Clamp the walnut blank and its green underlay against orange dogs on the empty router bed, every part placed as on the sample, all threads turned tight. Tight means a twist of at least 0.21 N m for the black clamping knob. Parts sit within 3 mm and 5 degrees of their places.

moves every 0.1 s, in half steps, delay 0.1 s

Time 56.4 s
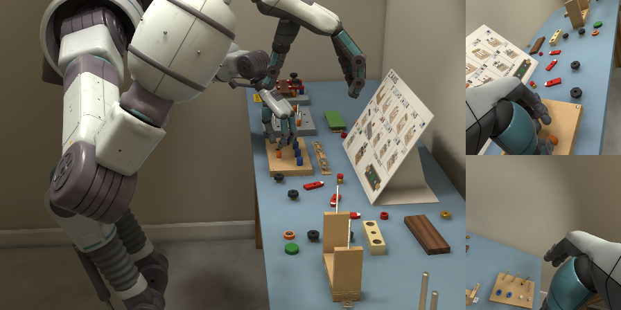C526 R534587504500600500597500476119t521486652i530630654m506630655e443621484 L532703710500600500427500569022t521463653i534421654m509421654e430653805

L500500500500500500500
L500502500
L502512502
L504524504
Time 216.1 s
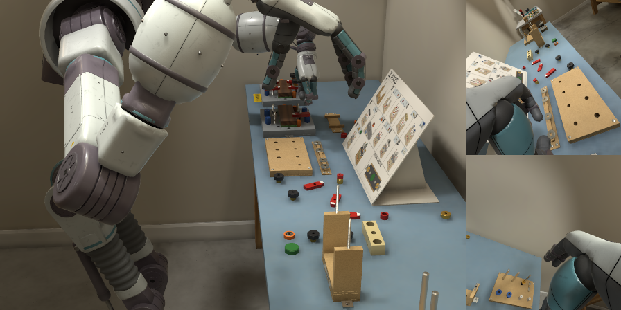C526 R535588504499600501597501476119t521486652i530630654m506630655e444622485 L558690753500600500482500598016t524467634i525416635m509445593e450642808

hold
L498494498t500501500
L500478498
L503466494
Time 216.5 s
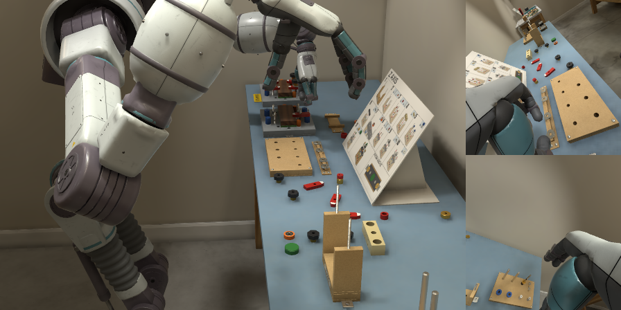C526 R534587504500600500597500476119t521486652i530630654m506630655e444622485 L558688753500600500482500598016t524467634i525416635m509445593e451642808

L502468478500498500500
R500500500 L500482454500496502500
L499496426500494500500
L499508407500492500500
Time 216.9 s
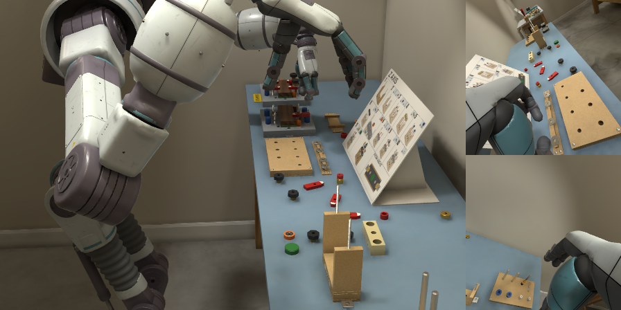C526 R534587504500600500597500476119t521486652i530630654m506630655e444622485 L558683747500600500480500598017t524468634i525416635m509445593e453643807

L500516394500492500500
L499522387500492500500
L499528385498490498500
L499532389498490498500
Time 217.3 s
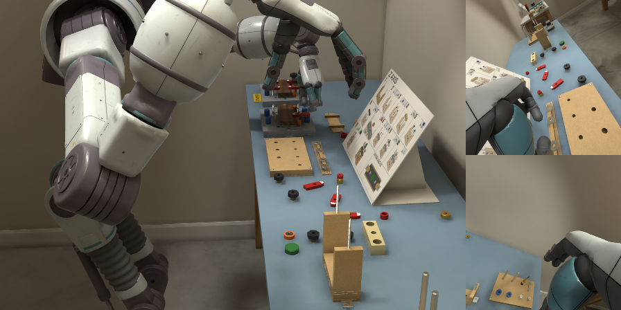C526 R534587504500600500597500476119t521486652i530630654m506630655e444622485 L558686725499600501474499597017t524468634i525416635m509445593e458651800

L498534391498492500500
L498538391500492500500
L498542391500492498500
L500542392500492498500
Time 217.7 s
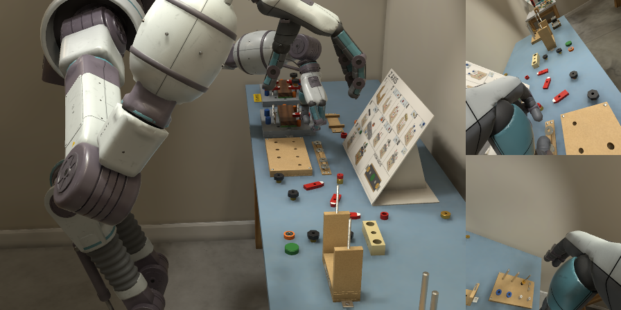C526 R534587504500600500597500476119t521486652i530630654m506630655e444622485 L558694702499600500468499595017t524468634i525416635m509445593e465661790

L498544393498492498500
L498548397498490498500
L497552403500492498500
L498548415500494500500
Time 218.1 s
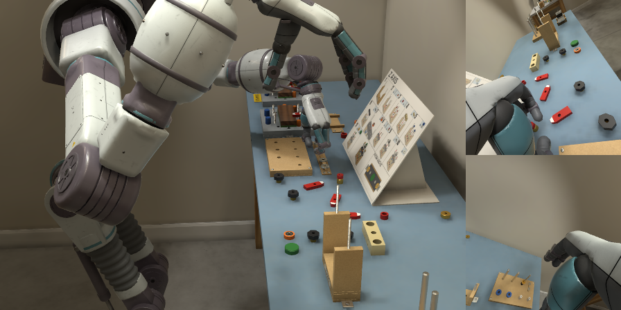C526 R534587504500600500597500476119t521486652i530630654m506630655e444622485 L558704681500600500462500592017t524468634i525416635m509445593e469671777

L500540436500496500500
L500530458498496498500
L500516480
L498506496
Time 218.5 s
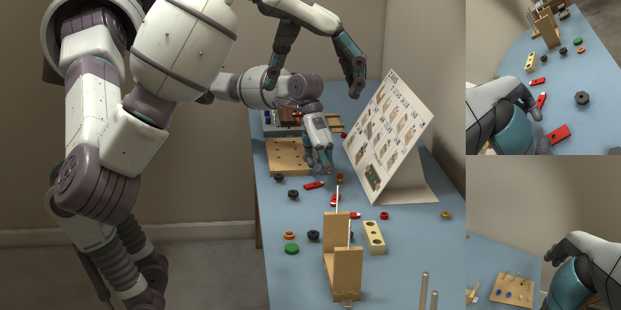C526 R534587504500600500597500476119t521486652i530630654m506630655e444622485 L558712668500600500459500591017t524468634i525416635m509445593e471676770

L500500502500500500500
hold
hold
L498518502
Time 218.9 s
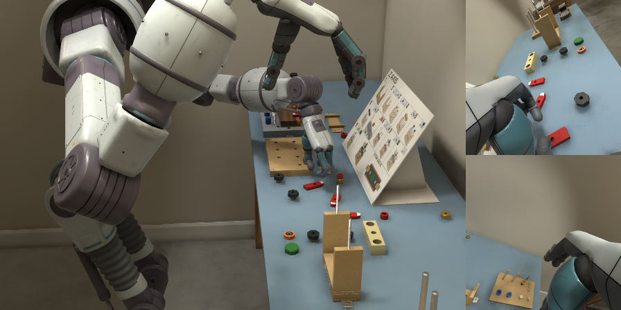C526 R534587504500600500597500476119t521486652i530630654m506630655e444622485 L558712668500600500459500591017t524468634i525416635m509445593e471676770

L496534502
L496548502
L500548502
L500540500
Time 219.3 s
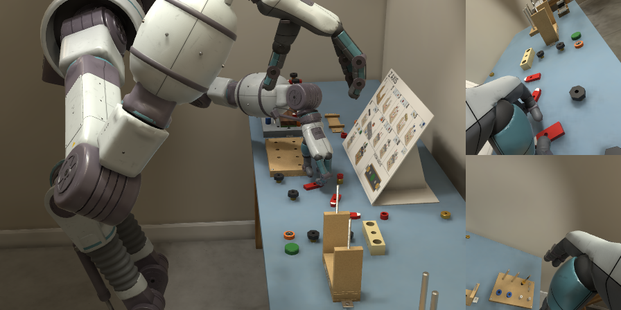C526 R534587504500600500597500476119t521486652i530630654m506630655e444622485 L558720669499600500459500591017t524468634i525416635m509445593e468678769

L500528500
L500516500
L500510500
Li500499501
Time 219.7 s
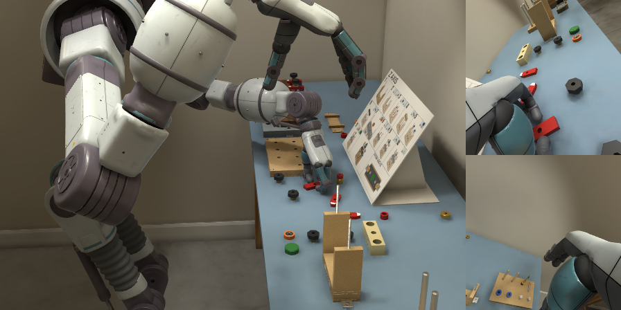C526 R534587504500600500597500476119t521486652i530630654m506630655e444622485 L558724669500600499459500591016t524468634i526417634m509445593e467679769

hold
hold
Lt500496500i500502501
Lt500495500i500504501
hold
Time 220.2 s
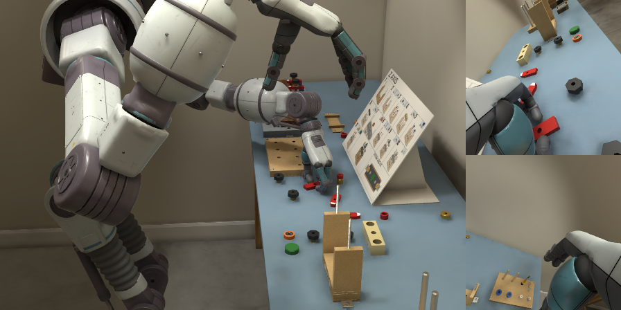C526 R534587504500600500597500476119t521486652i530630654m506630655e444622485 L558724668500600499459501591013t524465634i526418634m509445593e467679769

Lt500497500i500504501
Li500504501
Li500504501
Lt500502499i500500501
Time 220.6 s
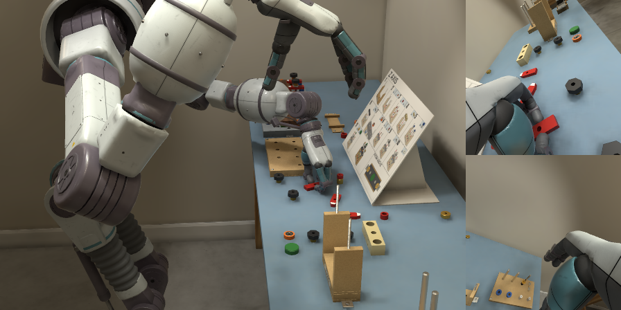C526 R534587504500600500597500476119t521486652i530630654m506630655e444622485 L558724668500600499459501591008t524463634i526423635m509445593e467679768

Lt500500499i500501500m500500499
Lt500497498i500502499m500501496
Lt501496498i501503499
Lm500500496
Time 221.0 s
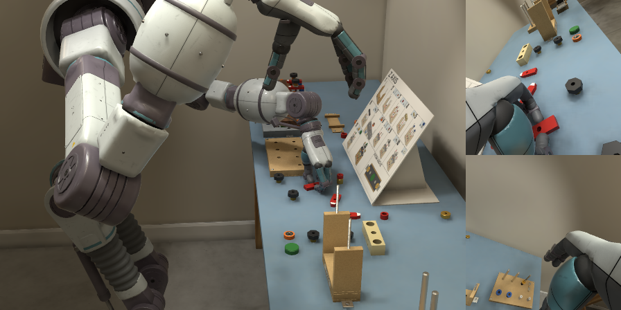C526 R534587504500600500597500476119t521486652i530630654m506630655e444622485 L558724668500600499459500591008t524462632i527423634m509446590e467679768

Lt501496499i501504499m500500496
Lm500500496
Lm500500496
Lt500496499m500500496
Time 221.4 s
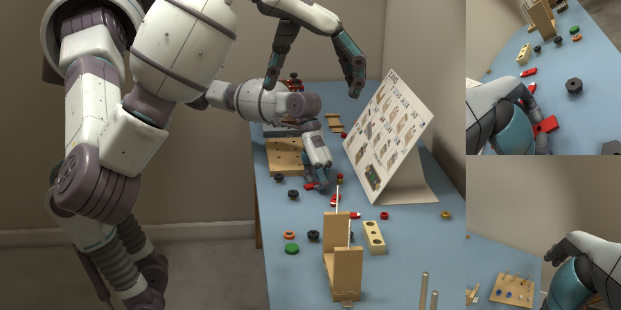C526 R534587504500600500597500476119t521486652i530630654m506630655e444622485 L558724669500600499459500591007t525462632i527424634m509446585e467679769

L500494504i500504499m500500496
L497478508m500500496
L496464522500502500500
L492462541500506500500t501495499i501505499m500499498
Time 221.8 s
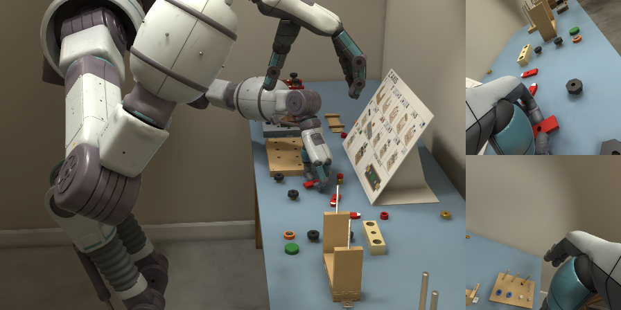C526 R534587504500600500597500476119t521486652i530630654m506630655e444622485 L557720670500600500459500591007t524462632i527424634m509446580e467678771

L487466569500508500500
L483468591500508500500
L480472603500510502500
L478474608500510502500
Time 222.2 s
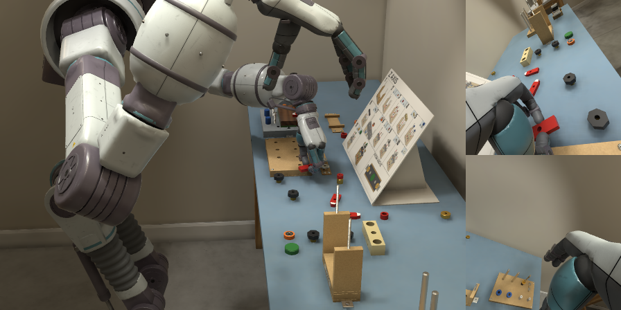C526 R534587504500600500597500476119t521486652i530630654m506630655e444622485 L554714687500600500465500594007t525462633i527424635m509445579e461669784

L478474608500510502500
L477476610500510502500
L479478611500512502500
L477482610500512502500
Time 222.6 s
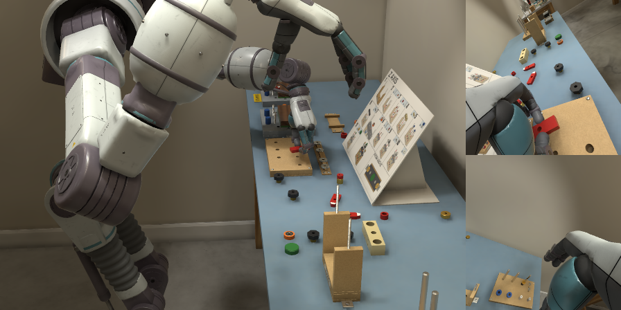C526 R534587504500600500597500476119t521486652i530630654m506630655e444622485 L549708710500600500472500596007t525462633i527424635m509445579e452658798

L477484610500510502500
L477484610500510500500
L477486610500512500500
L477488612502512502500
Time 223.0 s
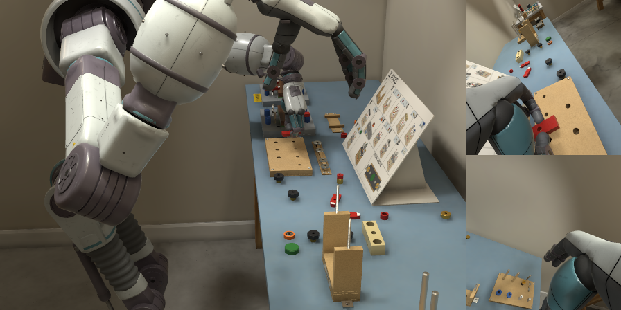C526 R534587504500600500597500476119t521486652i530630654m506630655e444622485 L544705732501600499480501598007t525462633i527424635m509445579e443645808

L479490613502510502500
L479492611500510502500
L477496610500510502500
L477498610502510502500
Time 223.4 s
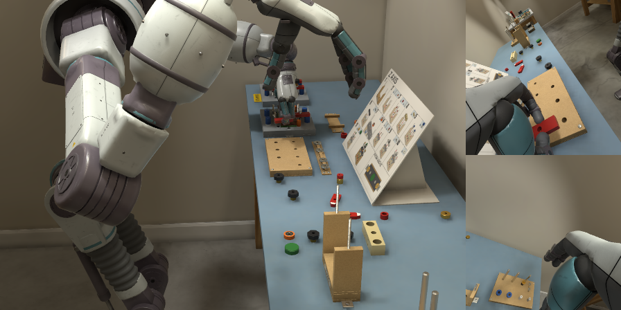C526 R534587504500600500597500476119t521486652i530630654m506630655e444622485 L540703755500600499487501599007t525462633i527424635m509445579e435634815

L478500608502510502500
L478502602502510500500
L482506587500510500500
L488508563
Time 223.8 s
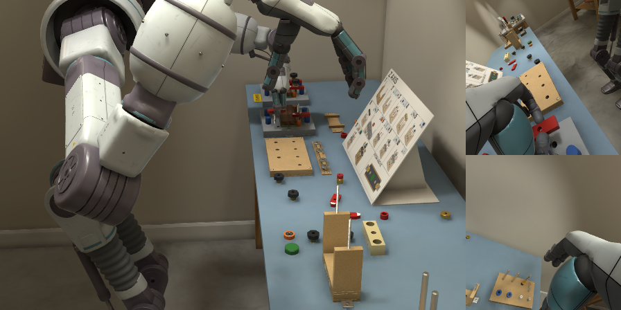C526 R534587504500600500597500476119t521486652i530630654m506630655e444622485 L535703776501600499495501600007t525462633i527424635m509445579e431626818

L490510537502504502500
L496504516
hold
hold
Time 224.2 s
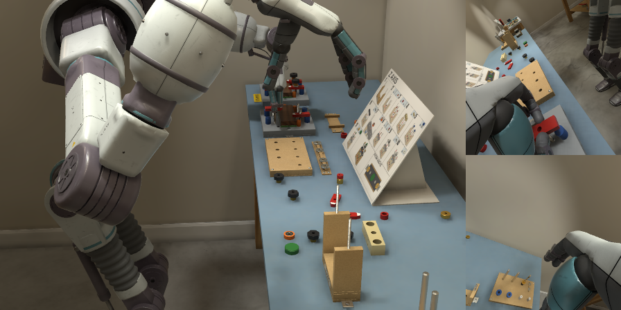C526 R534587504500600500597500476119t521486652i530630654m506630655e444622485 L534705781500600500496500600007t525462633i527424635m509445579e430625818

hold
L500500500
L502502500500498500500
L502504500500494500500
L502506500500494500500i501506498m500499500
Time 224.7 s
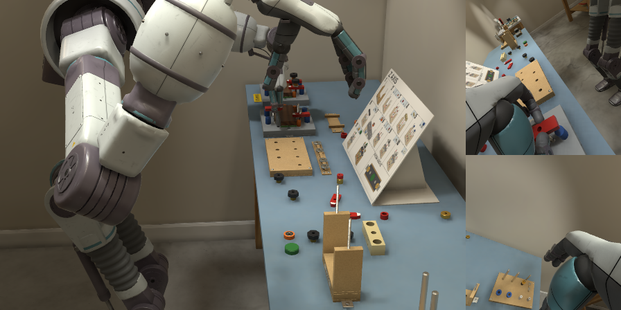C526 R534587504500600500597500476119t521486652i530630654m506630655e444622485 L534705781500600500495500600007t525462633i527424635m509445579e430626818

L502508500500496500500
L500510500
L500512500
L500512500
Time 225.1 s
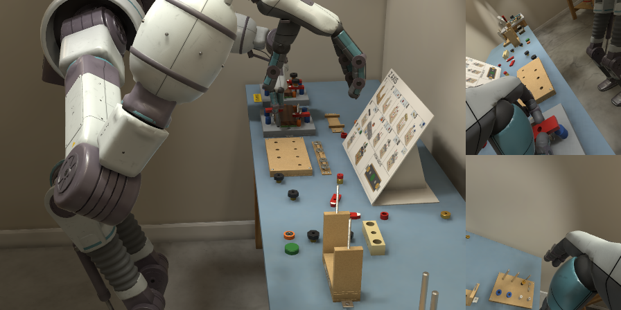C526 R534587504500600500597500476119t521486652i530630654m506630655e444622485 L535707781500600500493500600007t525462633i527424635m509444579e430626818

L500512500
L500512500
L500512500
L500512500
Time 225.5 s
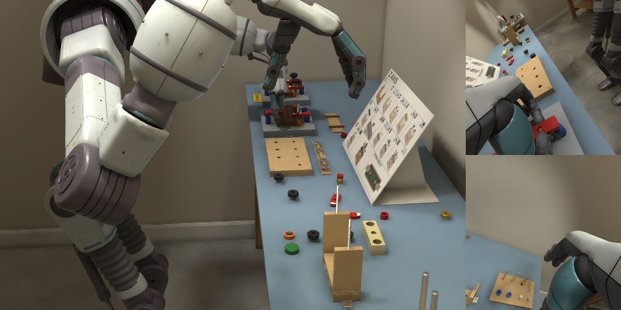C526 R534587504500600500597500476119t521486652i530630654m506630655e444622485 L535709781500600500493500600007t525462633i527424635m509444579e430628817

L500512500
L500510500
L500508500
L500504500
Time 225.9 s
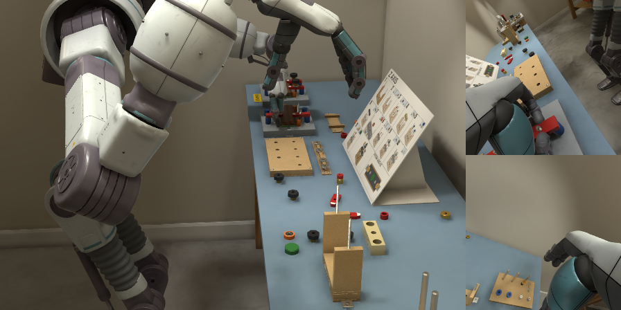C526 R534587504500600500597500476119t521486652i530630654m506630655e444622485 L535711781500600500493500600007t525462633i527424635m509444579e431630817

hold
hold
Lt500498499i500503498
Lt501500500i500501500
Lt500501500i500499500
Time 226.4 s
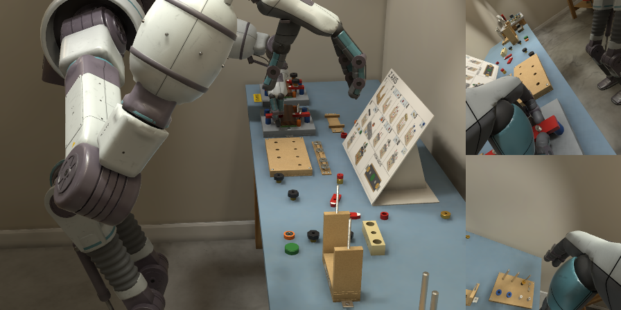C526 R534587504500600500597500476119t521486652i530630654m506630655e444622485 L535712781500600500493500600008t524462633i527424635m509444579e431630817

hold
Lt500501500i500499500
Lt500501500i500498500
Lt500505500i499494500m500500501
Lt500506501i499493500m500501506
Lt500503500m500502509
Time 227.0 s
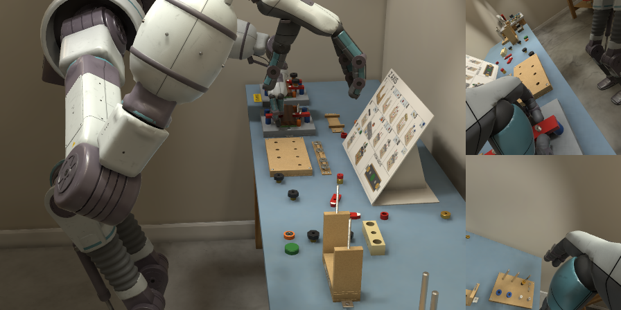C526 R534587504500600500597500476119t521486652i530630654m506630655e444622485 L535712781500600500493500600015t525467633i526419635m509444580e431630817

Lm500502509
Lm500500507
L500498500t500499500m500500505
L500490500
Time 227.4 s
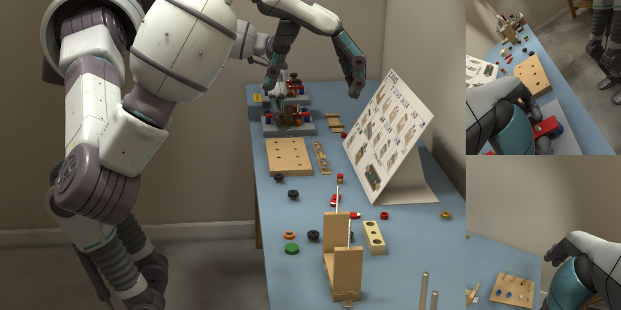C526 R534587504500600500597500476119t521486652i530630654m506630655e444622485 L535712781500600500493500600018t524469633i526415635m509446591e431630817

L500474498
L503466490500498500500
L506468475500494500500e501478508
L513476451500488500500
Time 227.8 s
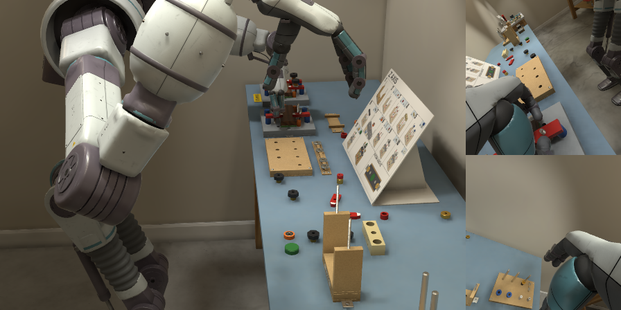C526 R534587504500600500597500476119t521486652i530630654m506630655e444622485 L535707780500600500492500600017t524468633i526415635m509446592e430626818

L519484429500482500500
L525490410500478500500
L526494400500476500500
L528494396500474498500
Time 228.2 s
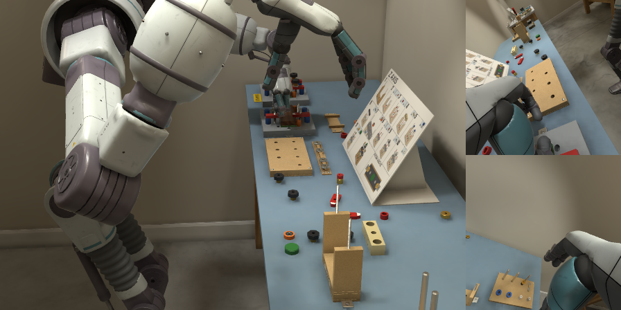C526 R534587504500600500597500476119t521486652i530630654m506630655e444622485 L539704765499600501479499598017t524468633i526415635m509446592e433629817

L528496394498474498500
L528498392498474498500
L526498394498474500500
L528498394500474498500
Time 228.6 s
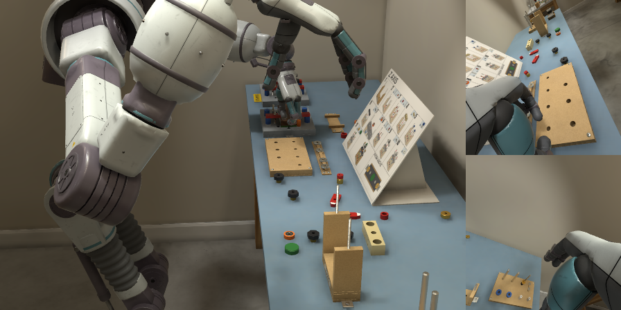C526 R534587504500600500597500476119t521486652i530630654m506630655e444622485 L545703743499600500461500592017t524468633i526415635m509446592e438639812

L528502394500474498500
L528504392500474498500
L528504394498474498500
L526504394500474498500
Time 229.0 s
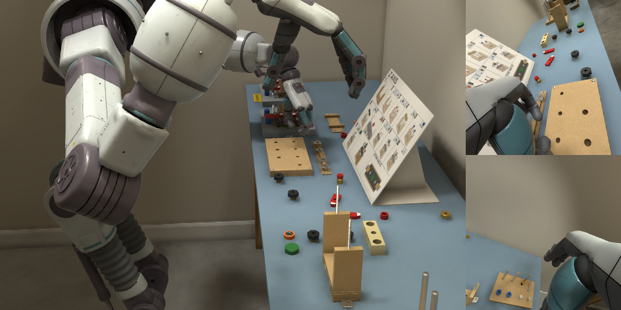C526 R534587504500600500597500476119t521486652i530630654m506630655e444622485 L551703721499600500445499583017t524468633i526415635m509446592e446651804

L526506394500474498500
L526506392500474498500
L526508394500474498500
L526510394500474498500
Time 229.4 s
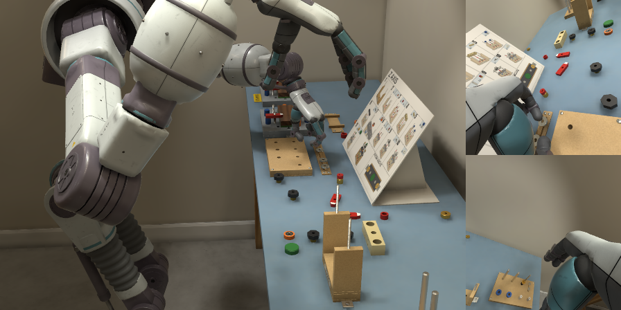C526 R534587504500600500597500476119t521486652i530630654m506630655e444622485 L557704699499600500430500571017t524468633i526415635m509446592e456666790

L526512394500474498500
L526512394500474500500
L526512394500474500500
L526516394502476498500
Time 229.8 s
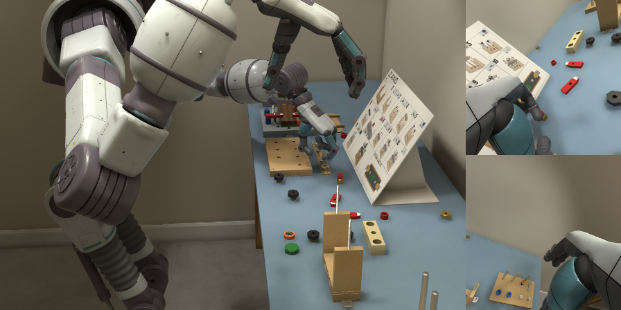C526 R534587504500600500597500476119t521486652i530630654m506630655e444622485 L562706678499600499418500557017t524468633i526415635m509446592e465679770

L526520396502476498500
L526520400502476498500
L523520406500476498500
L518520421500480498500
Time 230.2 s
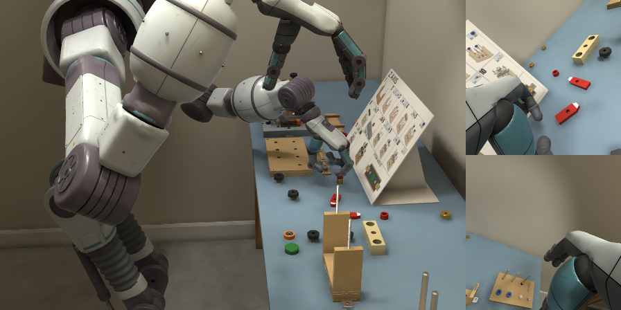C526 R534587504500600500597500476119t521486652i530630654m506630655e444622485 L568710657499600500409500542017t524468633i526415635m509446592e473688748

L512520443502486500500
L507516469502492500500
L503508488
hold
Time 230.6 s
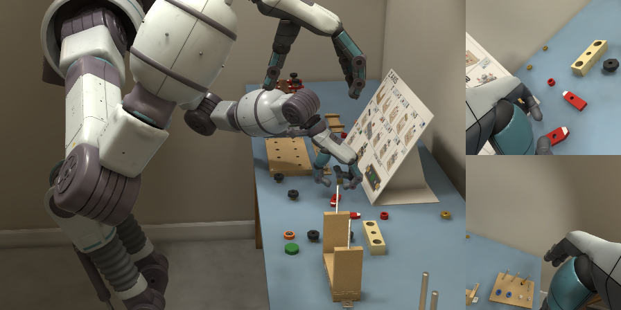C526 R534587504500600500597500476119t521486652i530630654m506630655e444622485 L571713646499600500406499533017t524468633i526415635m509446592e475691739

hold
hold
hold
L498516498500502500500
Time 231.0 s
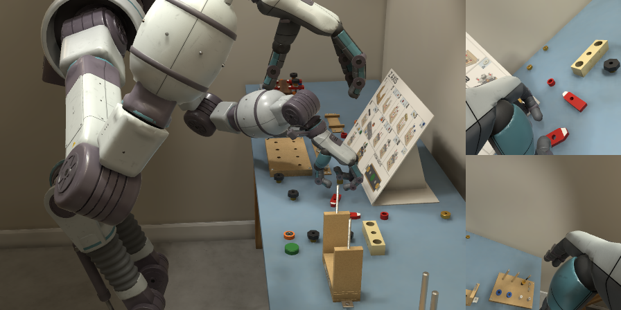C526 R534587504500600500597500476119t521486652i530630654m506630655e444622485 L571713646500600500406500533017t524468633i526415635m509446592e474691739

L496532498500504500500
L496544498500504500500
L498544500
L500536500
